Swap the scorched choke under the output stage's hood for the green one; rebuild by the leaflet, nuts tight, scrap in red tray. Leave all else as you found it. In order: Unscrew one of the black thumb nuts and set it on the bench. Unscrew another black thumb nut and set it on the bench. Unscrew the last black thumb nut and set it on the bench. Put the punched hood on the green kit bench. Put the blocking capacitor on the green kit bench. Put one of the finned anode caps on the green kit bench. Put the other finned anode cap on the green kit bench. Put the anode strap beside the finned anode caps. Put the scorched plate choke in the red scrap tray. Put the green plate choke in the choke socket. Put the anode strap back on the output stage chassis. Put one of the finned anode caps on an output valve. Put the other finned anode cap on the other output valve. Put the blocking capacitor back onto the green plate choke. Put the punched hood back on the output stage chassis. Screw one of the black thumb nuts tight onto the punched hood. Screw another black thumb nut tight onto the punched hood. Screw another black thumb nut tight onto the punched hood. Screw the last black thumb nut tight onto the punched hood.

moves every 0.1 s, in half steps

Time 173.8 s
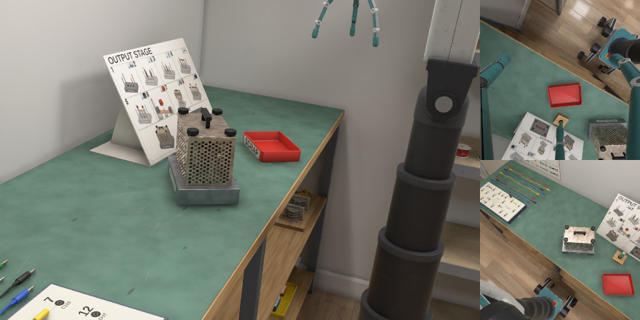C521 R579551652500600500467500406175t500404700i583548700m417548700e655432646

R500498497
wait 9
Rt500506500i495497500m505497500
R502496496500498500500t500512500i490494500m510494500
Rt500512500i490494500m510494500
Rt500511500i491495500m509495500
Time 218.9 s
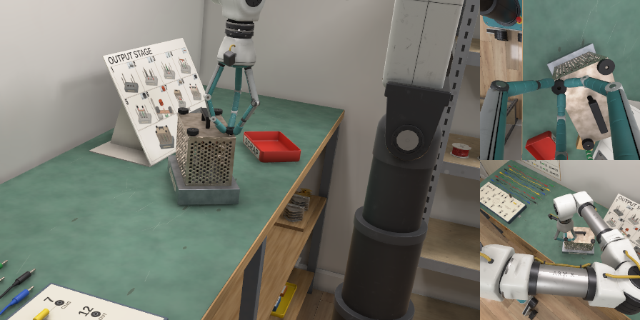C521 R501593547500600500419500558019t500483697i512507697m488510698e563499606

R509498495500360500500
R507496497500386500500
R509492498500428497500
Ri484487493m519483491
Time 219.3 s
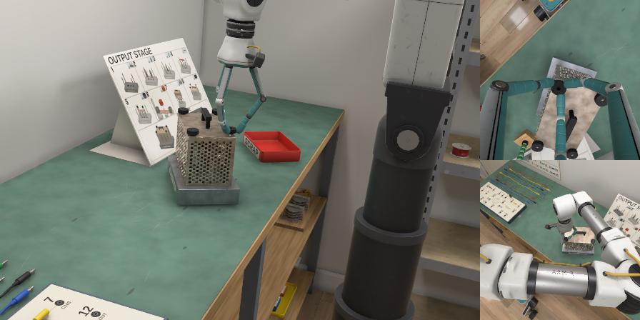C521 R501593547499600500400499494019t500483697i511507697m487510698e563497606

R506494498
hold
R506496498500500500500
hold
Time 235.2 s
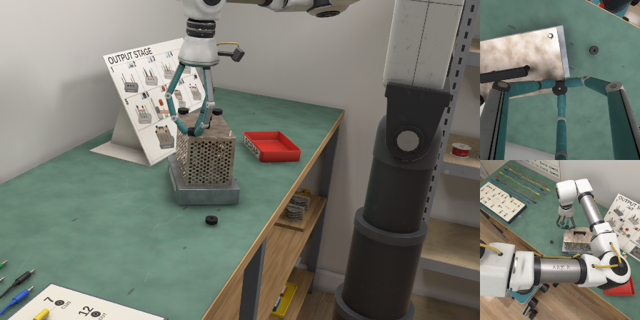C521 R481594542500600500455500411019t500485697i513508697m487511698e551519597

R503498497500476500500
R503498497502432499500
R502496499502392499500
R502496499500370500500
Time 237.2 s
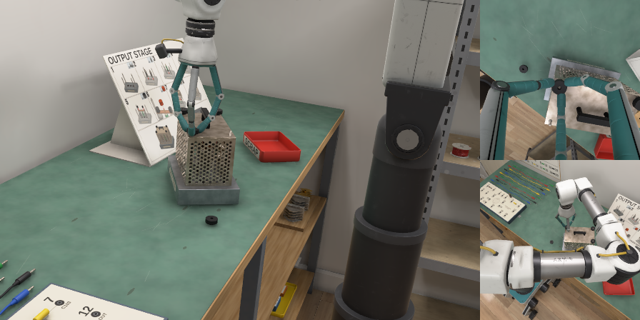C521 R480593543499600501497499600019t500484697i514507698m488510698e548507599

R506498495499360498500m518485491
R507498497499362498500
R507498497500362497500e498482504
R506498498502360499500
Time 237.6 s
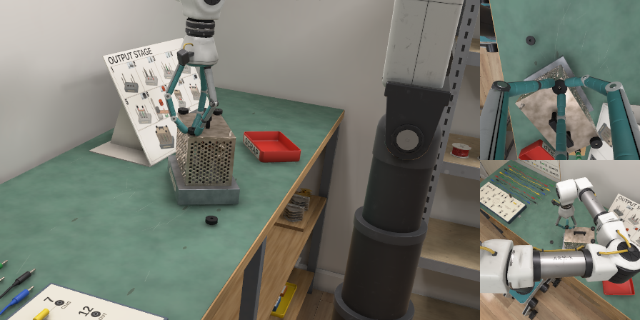C521 R480593542499600500426500567019t500484697i514507698m488510698e547505599

R506498498502360499500
R507498499502360499500
R507498499502384499500t500508498i489494496m509491496
R507498499502426499500t500499500i500499500m501500500
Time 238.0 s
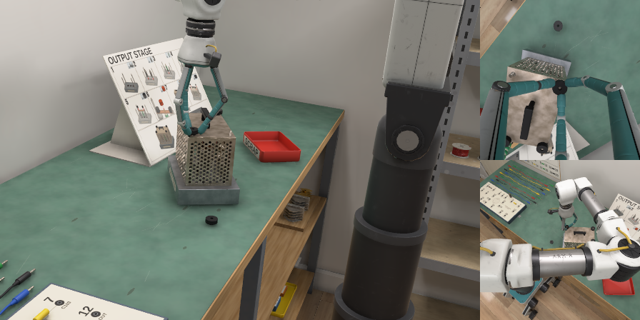C521 R481593542499600500400499498020t500484697i514508698m487511698e546503600

Ri501500500m499500500
Rt500498500i501500500
R504498499499498498500t500497500i501500500m499500500
Rt500496500i501500499m498500499
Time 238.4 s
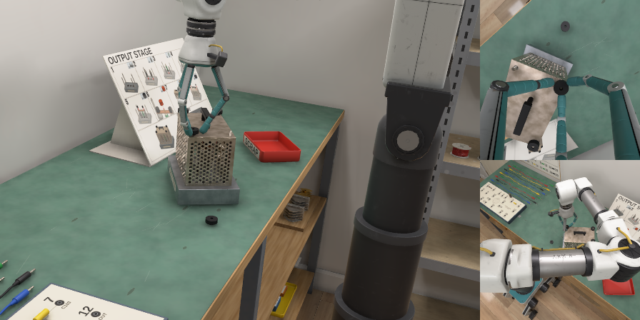C521 R481593543500600500401500490026t500481698i517510698m485512699e546503600

Ri503500499m497501499
R500498497m497501499
R500498497501508502500
R499498496501546502500t500498501i502502501m497500501
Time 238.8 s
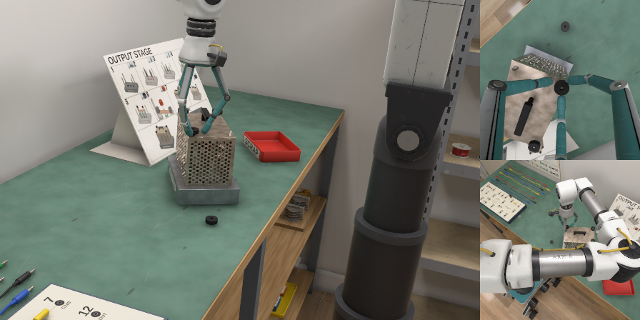C521 R481593543500600500400500492031t500479697i519510697m482513698e546503600

R500498497500588500500t500496501m497500501
R502498496500620500500t500496502i502502502m497500502
R503498497500634500500t500497501i502501501m498500501e504508499
R500498497500638500500
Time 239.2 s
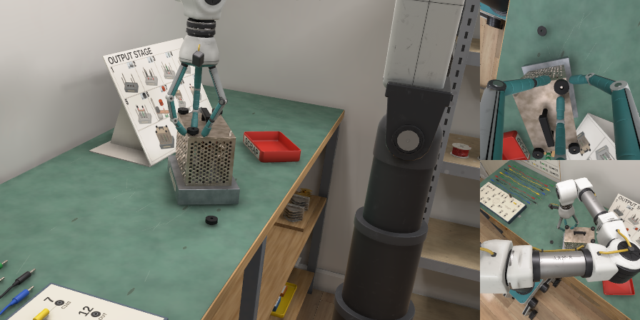C521 R481593543500600500417500556038t500475699i522512699m478513700e547504600

R500498497500638500500i501501500m499500500
R500498497500638500500m499500500
R502498496501640502500
R502496496501640502500
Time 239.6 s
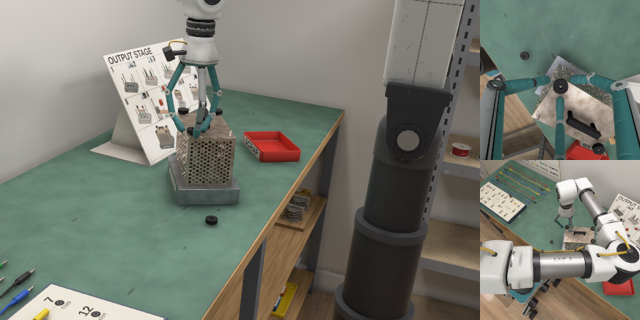C521 R481594542500600500484500599039t500475699i523513699m478513700e547506599

R503498497500640500500
R502496499500638500500e508508501
R502498499500638500500
R500498497500638500500
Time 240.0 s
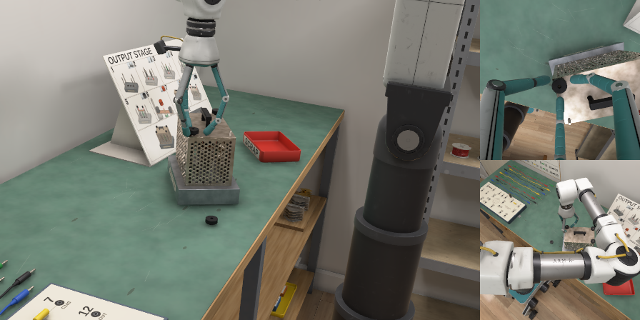C521 R481593543500600500560500580039t500475699i523513699m478513700e548508599

R502498496500638500500
R502498496500640500500
R502498496502640499500
R500498497501640502500
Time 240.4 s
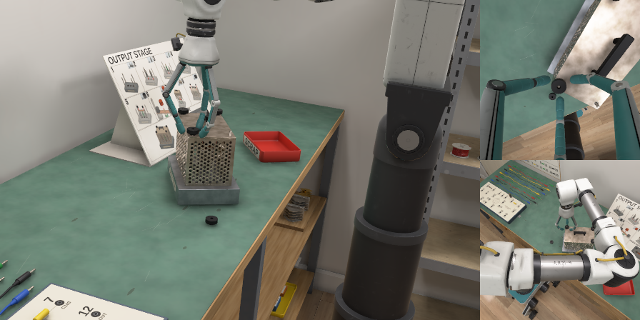C521 R481593542500600500599500511039t500475699i523513699m478513700e549511599

R500498497503638500500
R502498499501638502500e510512500
R500498497500638500500
R500498497500638500500
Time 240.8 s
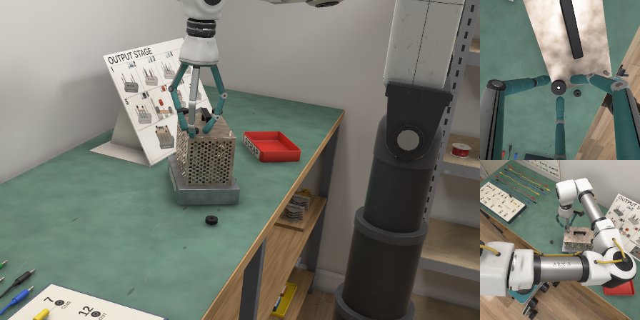C521 R481593543500600500577500436039t500475699i523513699m478513700e550514598

R500498497500638500500t500502500i498499500m503498500
R503498497500640500500m503498499
R502496496500640500500t500508498i489494497m511493497e509514498
R502498496500640500500t500502500i498499500m501499500
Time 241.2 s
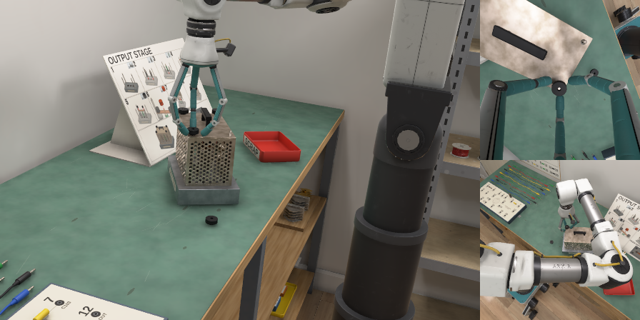C521 R481593542500600500507500400026t500480698i517510698m484510698e551517597

R500498497500632500500t500505499i494496499m507496499
R502498499500594500500t500509498i490494497m512492496
R502498499500552500500t500517494i479488492m522486491
Rt500516494i480489491m522486490
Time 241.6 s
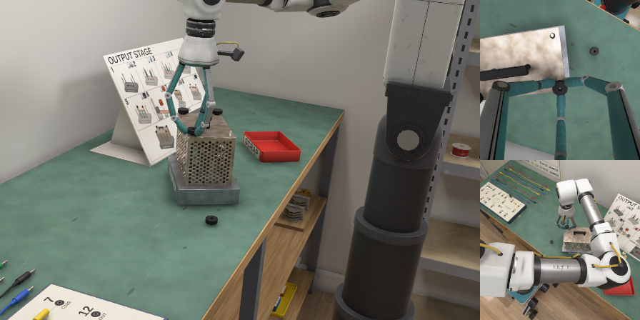C521 R481594542500600500457500410019t500485697i513507697m486511698e551519597

Rt500517494i478489491m524483489
Rt500509498i485494495m516487494
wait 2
R503496497500456500500t500510497i485495495
R503496497500410500500
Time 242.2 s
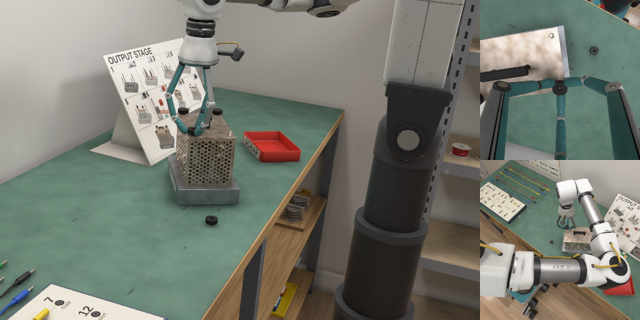C521 R481594542500600500460500408019t500484698i513507698m485510699e551519597

R503496497500376500500
R500496497500364500500i487493495m519488492e496476508
R500496497501362502500
R500498497501362502500
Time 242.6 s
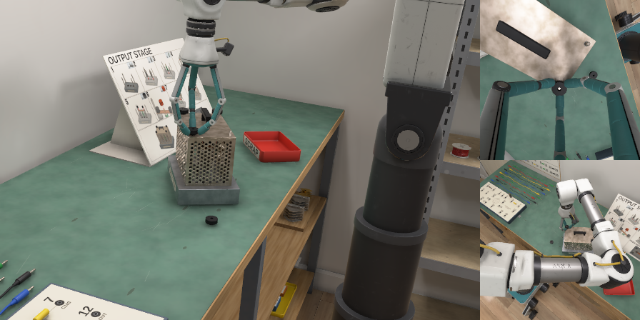C521 R481593543500600500533500406019t500484698i512507697m484509699e551516598

R502496496500362500500m519490493
R502496496502362499500i487495496
R502496496502360499500
R503498495500360500500t500513496i484494495m521489492
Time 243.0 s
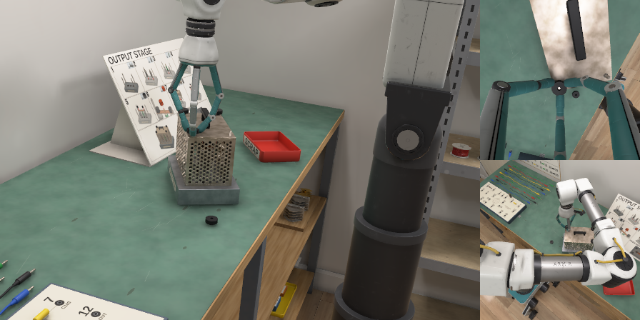C521 R481593543500600500591500458019t500483698i513507698m485509699e549513598

R503498495500360500500t500516495i481492493m523487491e501480507
R503498495500360500500t500518494i478491491m525486489
R503496495500360500500
R505496496500362500500m524485489
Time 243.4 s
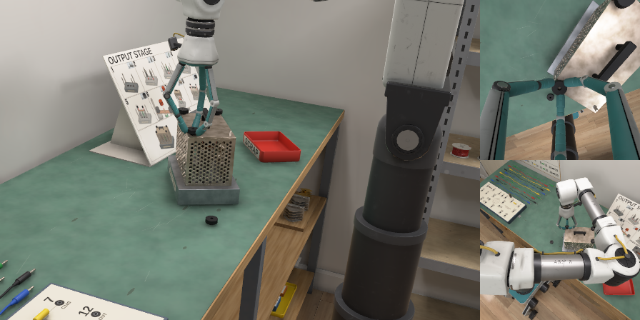C521 R480593543500600500593500538019t500484698i513506698m486509699e548510599

R506496495500362500500
R506498495500362500500
R506498495502360499500
R506498495502360499500e498480504
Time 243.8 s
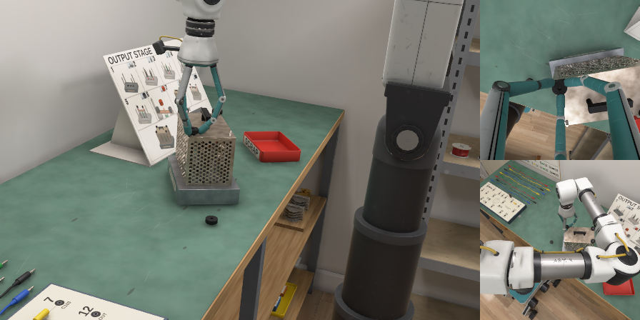C521 R480593543499600500537500593019t500484698i513506698m487509698e548508599

R507498497502360499500
R506498498499360498500
R506498498500362497500i476492490m523484489
R507498499502362499500
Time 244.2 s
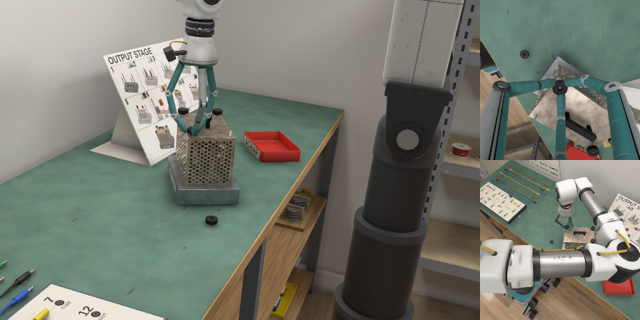C521 R480593542500600500458500591019t500484698i514507698m487510699e547506599

R507498499500362500500
R506496501500360500500
R506498501500360500500
R504498499502368499500t500512496i482493493m518487492
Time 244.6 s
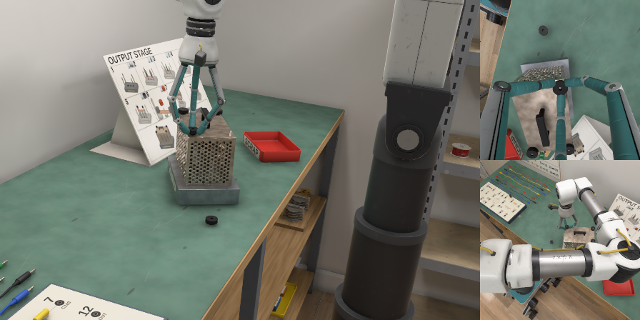C521 R481593542499600500405499532019t500485698i513508698m486510699e547504600

R504498499502406499500t500504499i494498498m506495498
R503498500502448499500t500499500i501500500m499500500
Rt500498500
R503498500500494500500t500498500i502500500m499500500
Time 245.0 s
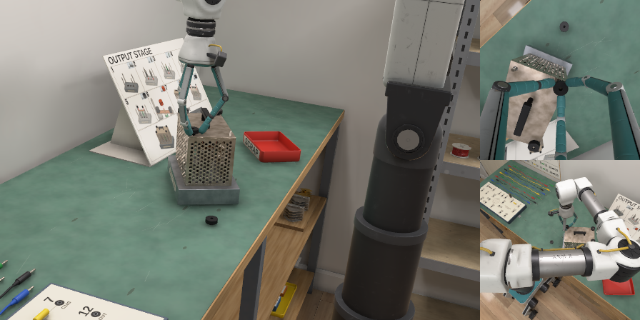C521 R481593542500600500400500491023t500483698i515509698m484511699e546503600

R502498499t500498500i501500500m499501500
Rt500495500i505502500m495502500
Rt500494501i506503500m495502500
Rt500494501i506503500m495501500
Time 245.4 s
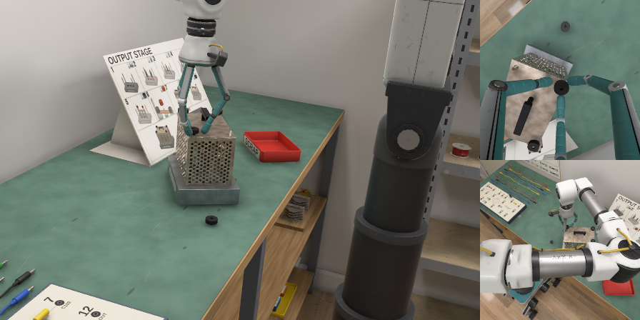C521 R481593543500600500401500490032t500478698i520511698m481513699e547503600

Rt500496501i503502501
R502498496500524500500
R502498496500566500500e500498500
R502498496500606500500
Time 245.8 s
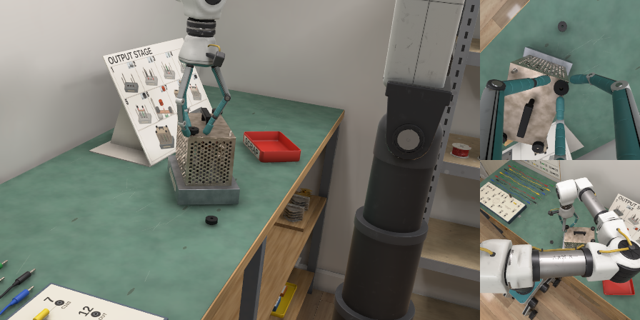C521 R481593543500600500400500503039t500475699i523513699m478513699e547503600

R500496497500630500500
R500496497500638500500
R502498499500638500500
R502498499500638500500
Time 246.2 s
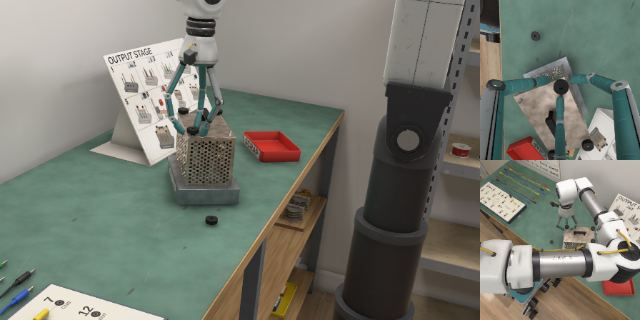C521 R481593543500600500430500572039t500475699i523513699m478513699e547505600

R502498496500638500500
R500496497501640502500
R502498496500640500500
R502498496500640500500e507510499
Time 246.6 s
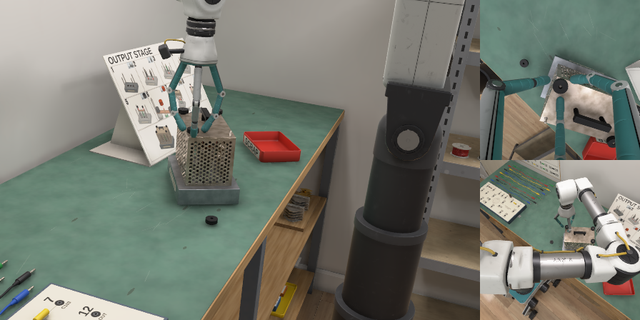C521 R481593543500600500504500600039t500475699i523513699m478513699e548507599

R502498496500638500500
R500498497500638500500
R500498497500638500500
R502498499500640500500
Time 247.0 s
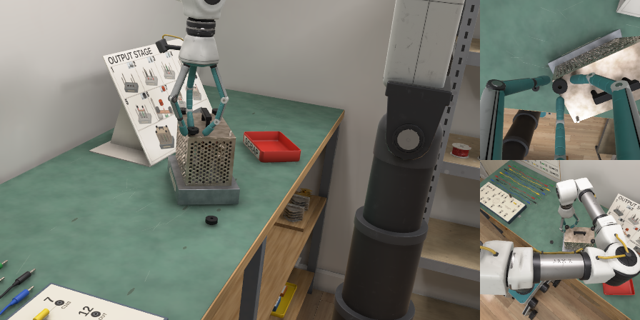C521 R481593542500600499575501566039t500475699i523513699m478513699e549509599

R503498497502640499500
R502496496502638499500
R502498496502638499500e506510501
R500498497501638502500
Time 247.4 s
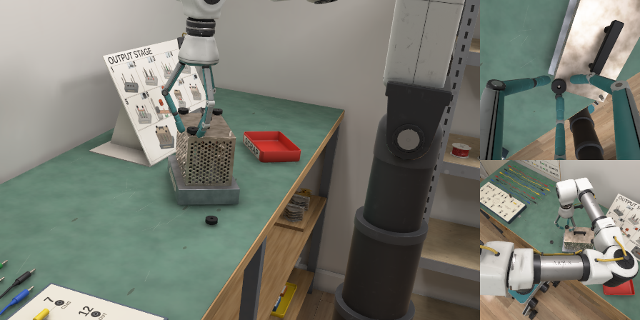C521 R481593542500600500600500492039t500475699i523513699m478513699e549512598

R502498499501640502500
R502498496500640500500
R502496496500638500500
R500498497500638500500t500503500i496498500m503498500
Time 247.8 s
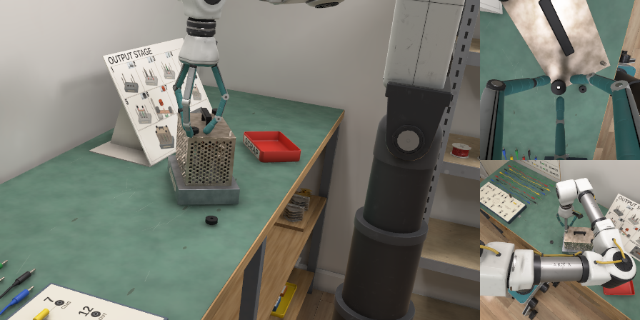C521 R481593542500600500562500422039t500475699i523513699m478513699e550515598

R502498499500638500500t500504499i493496498m506496498
R500498497500640500500t500501500i499499500m501499500
R502498496500640500500t500502500i496498499m503498499e507514497
R502498496500616500500t500507499i491495498m509495498
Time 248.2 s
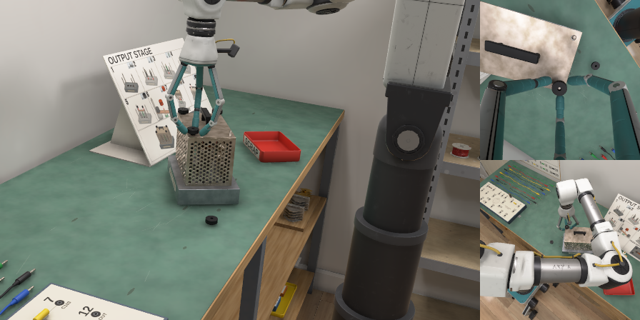C521 R481593542500600500486500401031t500477699i519511699m481511698e551518597

R500498497500572500500t500503501i497498501m502499501
R502498499500534500500t500503501i498499501m497501501
Rt500500501i499500500m501498500
Rt500509497i488494496m512492496
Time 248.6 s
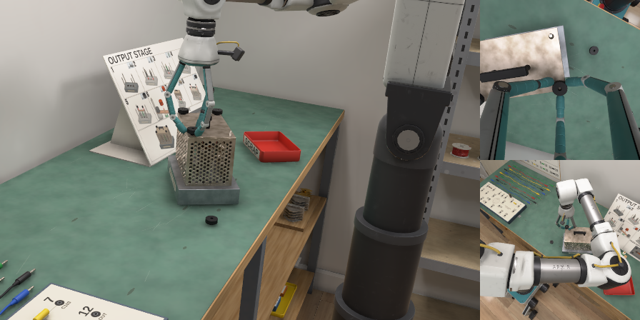C521 R481593543500600500455500411024t500482700i515509699m482511699e551519597

Rt500515494i479488491m522487491
Ri480488492
R502496496t500509497i485491494m516491494
hold
hold
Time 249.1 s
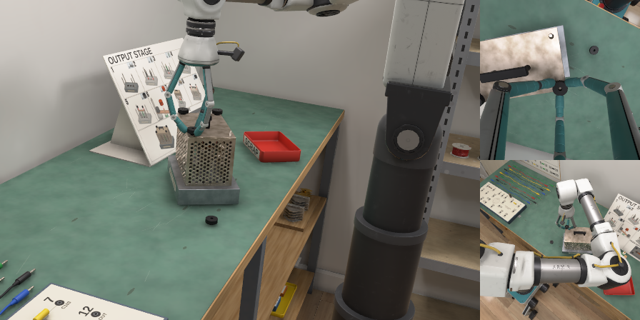C521 R481593543500600500455500411020t500484698i513508699m484509698e551519597

R502496496502454499500t500509497i484491493m517492494
R502496496500410500500
R503496497500374500500t500510496i484490493m519492493
R503496497500364500500t500511496
